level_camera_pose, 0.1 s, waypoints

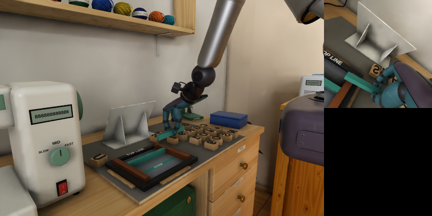R 34 232 709, -4 100 -3, -71 -1 70, 8, tips 15 34 124, 24 56 126, 7 57 125, -10 42 56, -22 42 51. Base. Camera 1062, 0 20 98, 100 1 0
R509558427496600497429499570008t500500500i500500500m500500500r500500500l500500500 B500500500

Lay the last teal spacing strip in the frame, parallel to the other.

R506558417499600501429499571000t501512496i499493497m499495498
